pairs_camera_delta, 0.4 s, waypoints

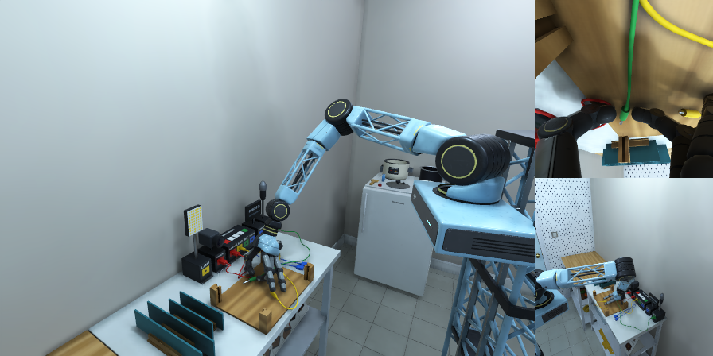R -49 389 1132, -32 94 -9, 67 16 -72, 22, tips 0 -24 158, 30 125 157, 0 22 161, -30 125 157. Camera 710, 1 -96 -28

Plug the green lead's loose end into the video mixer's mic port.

position x=+0 y=+1 z=+0 rotation rx=-0.3 ry=+0.8 rz=-0.5 grip=+1 thumb thumb_x=+0 thumb_y=+0 thumb_z=+1 index index_x=+0 index_y=+0 index_z=+0 middle middle_x=+0 middle_y=+0 middle_z=+0 ring ring_x=+0 ring_y=+0 ring_z=+0
